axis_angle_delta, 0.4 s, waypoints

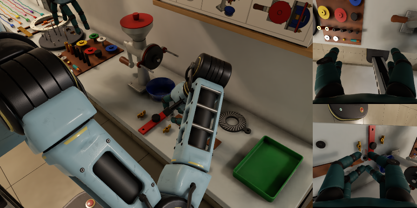R 387 -227 85, 6 49 -87, 9 87 49, 12, tips 19 -14 131, 19 14 131, -19 7 130, -19 -5 130. L 417 253 223, 0 0 -100, 0 -100 0, 112, tips 19 66 131, 19 -66 131, -19 -66 131, -19 66 131. Base. Camera -2 -539 595, 52 51 -69, 64 -76 -8

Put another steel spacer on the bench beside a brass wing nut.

right position: -2.0 -2.2 -2.4; rotation: -0.99 0.11 0.02 20.1; gripper: 0.0; thumb: 0.0 0.4 -0.1; index: 0.0 -0.6 -0.2; middle: 0.0 -0.5 -0.2; ring: 0.0 0.4 -0.2
left position: 0.0 0.0 0.0; rotation: -0.22 -0.97 -0.06 0.1
base: 0.0 0.0 0.0
